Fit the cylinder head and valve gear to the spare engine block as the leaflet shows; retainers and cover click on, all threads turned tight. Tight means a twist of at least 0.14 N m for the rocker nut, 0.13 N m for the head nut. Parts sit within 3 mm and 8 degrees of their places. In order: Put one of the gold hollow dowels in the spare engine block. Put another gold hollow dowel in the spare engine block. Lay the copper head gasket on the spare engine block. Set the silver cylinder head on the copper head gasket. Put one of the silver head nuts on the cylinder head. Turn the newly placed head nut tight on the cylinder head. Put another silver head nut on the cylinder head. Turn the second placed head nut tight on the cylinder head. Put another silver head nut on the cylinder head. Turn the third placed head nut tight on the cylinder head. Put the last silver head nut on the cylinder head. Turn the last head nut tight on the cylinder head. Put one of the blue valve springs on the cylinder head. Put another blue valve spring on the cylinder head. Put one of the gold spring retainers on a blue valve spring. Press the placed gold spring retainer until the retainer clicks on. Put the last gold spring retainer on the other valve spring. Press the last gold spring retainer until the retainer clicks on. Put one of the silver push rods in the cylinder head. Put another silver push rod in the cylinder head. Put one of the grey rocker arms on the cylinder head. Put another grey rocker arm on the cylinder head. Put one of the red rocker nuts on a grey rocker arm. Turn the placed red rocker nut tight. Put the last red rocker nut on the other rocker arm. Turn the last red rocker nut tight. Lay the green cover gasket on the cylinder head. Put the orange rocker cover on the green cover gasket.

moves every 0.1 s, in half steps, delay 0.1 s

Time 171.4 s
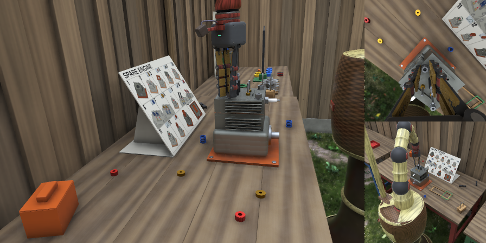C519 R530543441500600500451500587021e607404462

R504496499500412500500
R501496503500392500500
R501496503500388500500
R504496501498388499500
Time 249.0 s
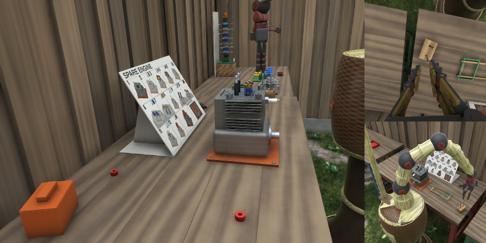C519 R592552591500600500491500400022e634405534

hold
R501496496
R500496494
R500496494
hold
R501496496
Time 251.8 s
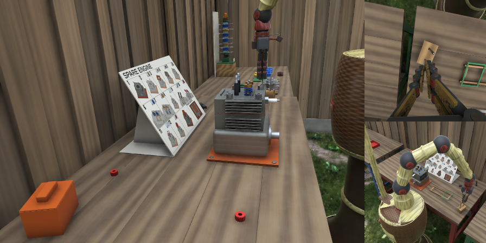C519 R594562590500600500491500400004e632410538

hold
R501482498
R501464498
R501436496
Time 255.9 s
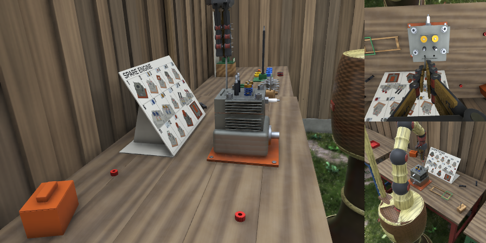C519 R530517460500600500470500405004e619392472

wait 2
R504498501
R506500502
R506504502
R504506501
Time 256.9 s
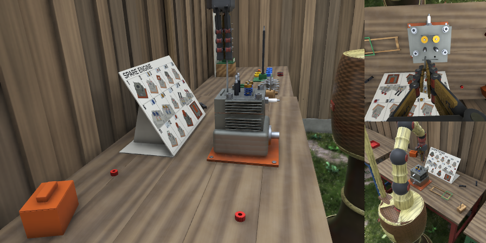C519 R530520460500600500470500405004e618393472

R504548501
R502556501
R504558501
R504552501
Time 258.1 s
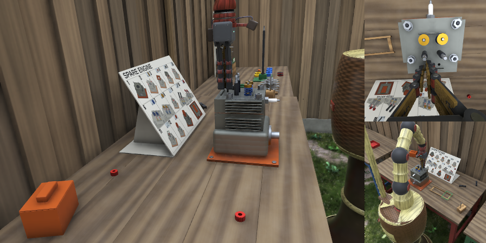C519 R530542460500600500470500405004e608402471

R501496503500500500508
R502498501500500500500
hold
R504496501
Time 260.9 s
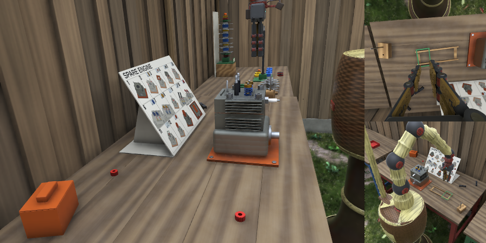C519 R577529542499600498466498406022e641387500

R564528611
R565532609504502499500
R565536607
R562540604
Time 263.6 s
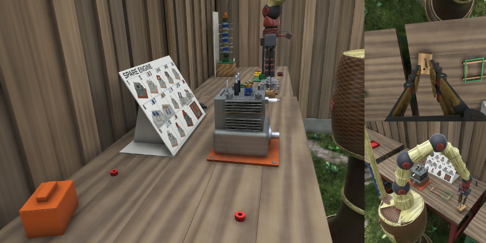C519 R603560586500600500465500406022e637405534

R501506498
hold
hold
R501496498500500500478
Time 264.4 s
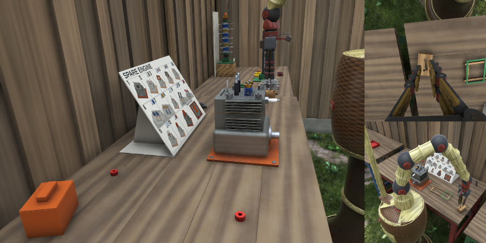C519 R602562586500600500465500406018e636407536

hold
hold
hold
hold
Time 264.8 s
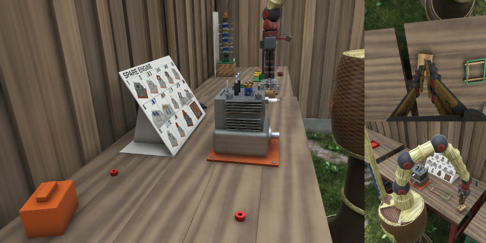C519 R603562586500600500465500406004e637407536

hold
hold
hold
R501484496
R501466496
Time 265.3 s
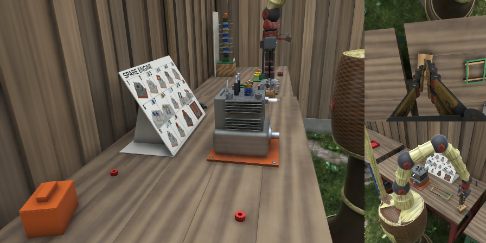C519 R603562586500600500465500406004e637407536

R501436498
R498414493
R483406464
R465412434
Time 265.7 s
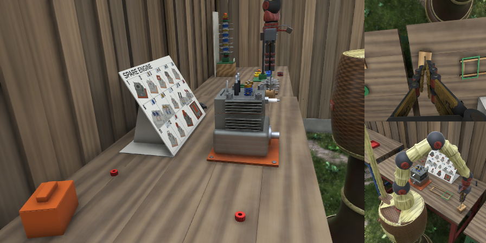C519 R602550586500600500465500406004e640400530

R452426410
R445438399498498499500
R443450394
R443454394497498501500
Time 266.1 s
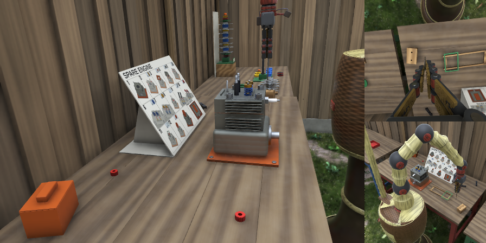C519 R593534568500600501465501406004e643390513

R443456394
R442458391
R442460391497498501500
R440462391
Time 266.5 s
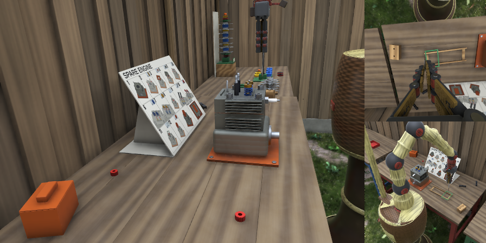C519 R580525545500600501466501406004e644385500

R440462391
R440462391
R441464393497498501500
R441466393
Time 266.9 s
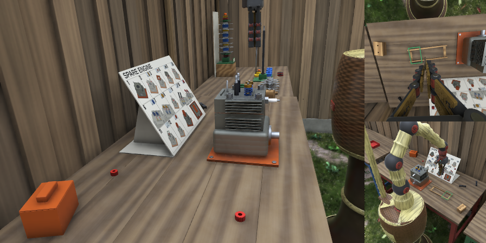C519 R567517522500600501467501406004e644383491

R439466393
R440468391
R440470391498498499500
R440472391
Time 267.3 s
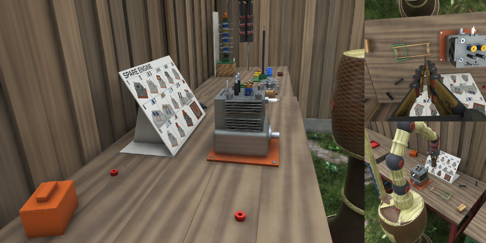C519 R554510498500600501468501405004e641383485

R438476390
R438482390
R438490390497498501500
R440502391
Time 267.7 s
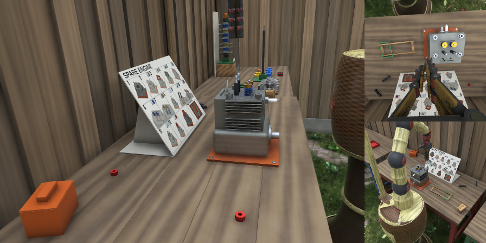C519 R541505474501600501468501405004e632385478

R446520404
R457538420
R475546452
R490540479
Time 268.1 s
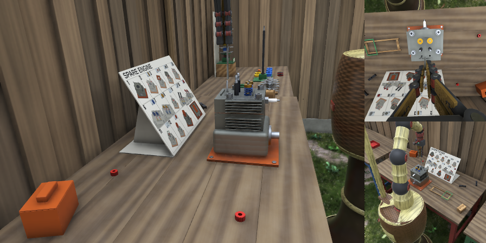C519 R528511452501600501469501405004e618392469

R499526496
R504514501
R503506503499498502500
hold
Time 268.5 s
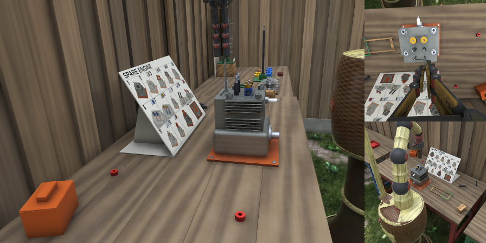C519 R527516450500600500469500405004e617394468

R502498501
hold
R502496501
hold
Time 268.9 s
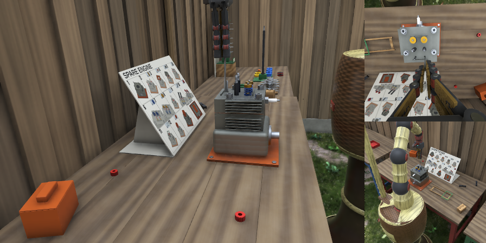C519 R527517450500600500470500405004e616394468

R503496503
R504496506
hold
hold
hold
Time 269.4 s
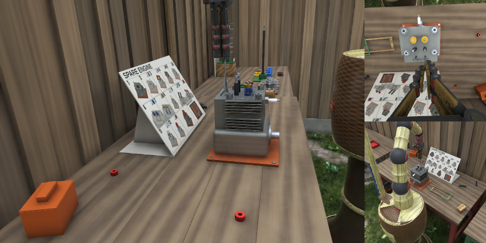C519 R527517451500600500470500405004e617394469

R502498501
R502500501499500497500
R502504501
R501508503
R504510501
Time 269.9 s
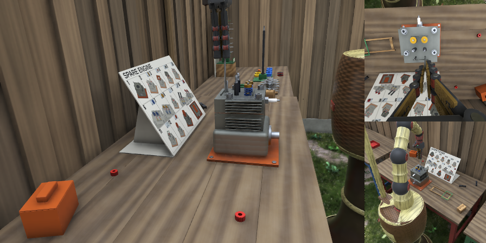C519 R527518451501600500470500405004e615394469

R504512501
R504522501
R504534501
R504550501
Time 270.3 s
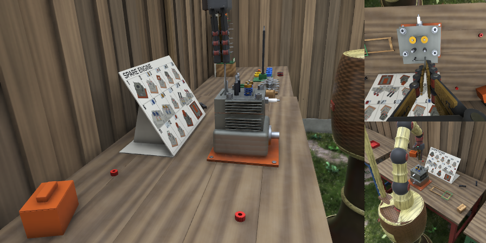C519 R527523451501600500470500405004e613397468

R502558501
R504558501
R504550501
R504534501
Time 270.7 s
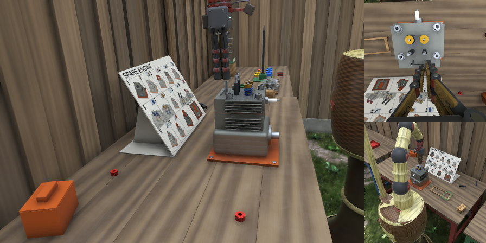C519 R527534451502600500470500405004e608401467

R504522501
R504516501
R504512501
hold
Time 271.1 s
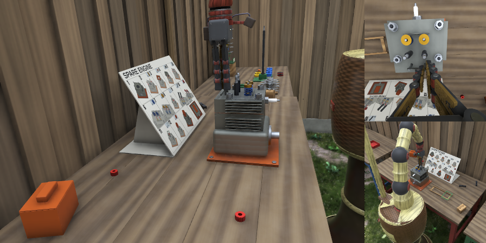C519 R527541451501600500470500405004e606404467

hold
hold
R501496503500500500510
R501496503500500500508
hold
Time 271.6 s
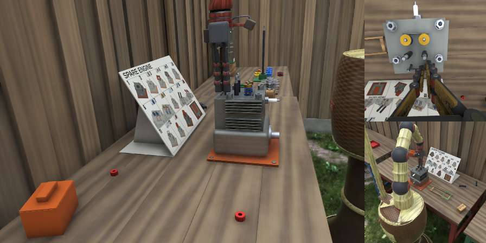C519 R527542451501600500470500405004e605404467

hold
hold
hold
hold
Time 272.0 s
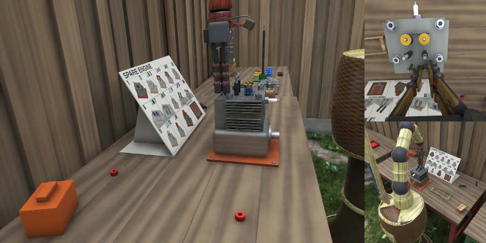C519 R527542451501600500470500405014e605404467

hold
hold
hold
hold
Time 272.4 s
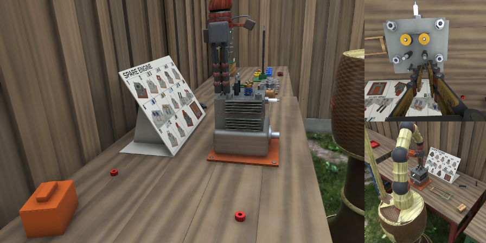C519 R527542451501600500470500405014e605404467

R504484501
R504468501
R502442501
R504426508500502500516
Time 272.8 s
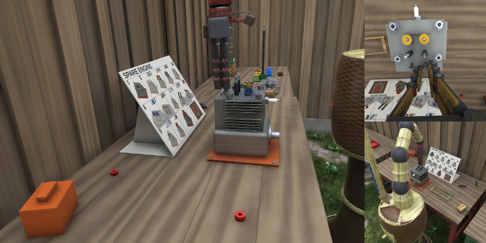C519 R527538451501600500470500405014e607403467

R499430542500510500500
R496448582500520500500
R494478611500524500500
R492502621500524500500
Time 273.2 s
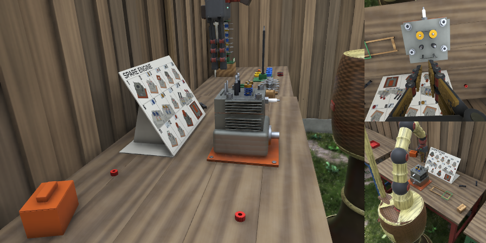C519 R526525463501600499461500408020e612397472

R492516621501524498500
R494520617502524501500
R495522618502524501500
R497524618502522501500
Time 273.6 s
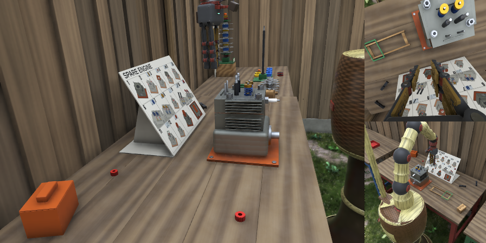C519 R524530492501600499443500418030e609399485

R495526619502522501500
R493528619504524501500
R494532617504524501500
R494532617502524501500
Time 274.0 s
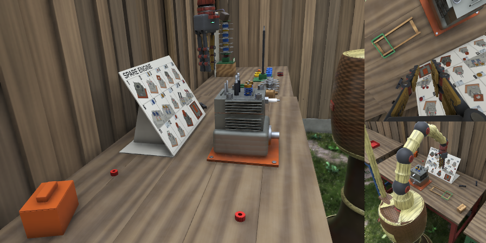C519 R522535514501600499431500428030e605403494

R494536615502524501500
R494540615502524501500
R493544612502522501500
R492548610504522501500
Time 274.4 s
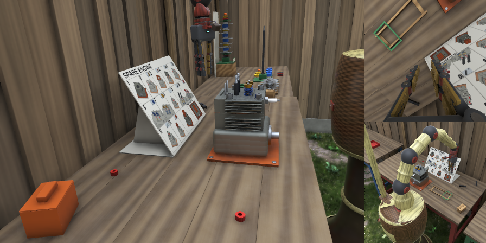C519 R520544539501600499419500441030e600412507

R494558604504524501500
R496566599501524503500
R495578590501524503500
R495586579504524501500
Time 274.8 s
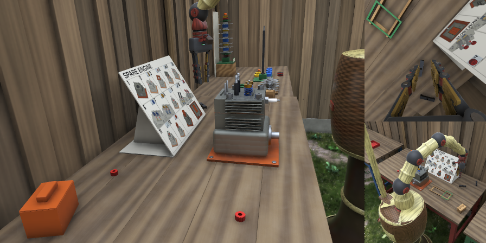C519 R518560564501600499409500458030e593428524

R497590556504520501500
R498584533501518503500
R499564515501514503500
R499542502504508501500
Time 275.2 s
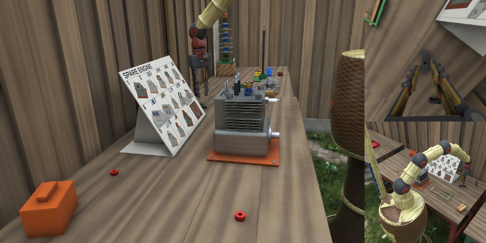C519 R518578573501600499404500471030e589443531

R499522496
R501512496
R501504498
hold
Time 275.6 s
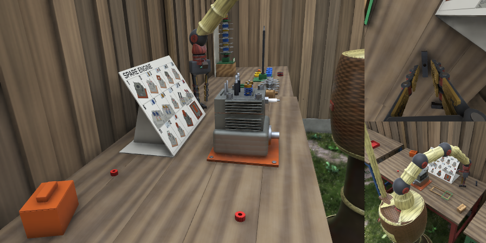C519 R517582573500600500404500472030e588445531

hold
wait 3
R501496496
R502496494
R501496496
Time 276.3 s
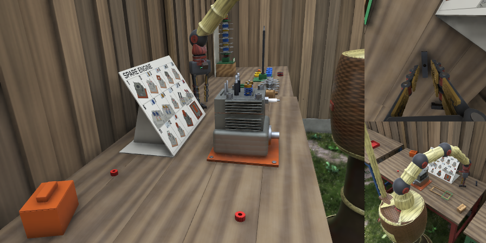C519 R517582573500600500404500472030e588445531

hold
hold
R503508499500502500500
R505520498
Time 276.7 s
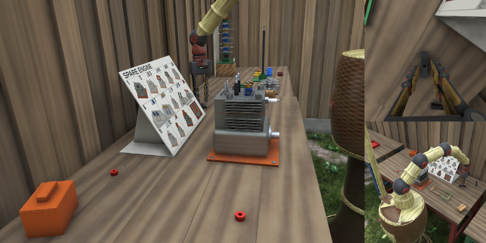C519 R517582573500600500404500472030e588445531

R505526498
R503520499
R502508501
R503500499
